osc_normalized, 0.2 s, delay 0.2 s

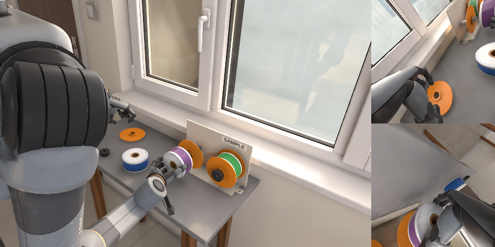R 472 71 77, 99 16 0, -14 86 -49, 96, tips 17 -12 122, 28 98 125, 6 101 124, -17 95 122. L 478 462 88, -1 -1 -100, -94 35 1, 30, tips 17 -14 109, 27 -78 110, 6 -44 75, -13 -40 66. Camera -1 -519 684, 58 65 -49, 75 -66 2

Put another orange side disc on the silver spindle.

[0.056, 0.005, -0.011, 0.000, 0.000, 0.000, -0.67, 0.000, 0.000, 0.000, 0.000, 0.000, 0.000, 0.000, 0.000, 0.000, 0.000, 0.000, 0.000, 0.000, 0.000, 0.000, 0.000, 0.000, 0.000, 0.37, 0.000, 0.000, 0.000, 0.000, 0.000, 0.000, 0.000, 0.000, 0.000, 0.000, 0.000, 0.000]
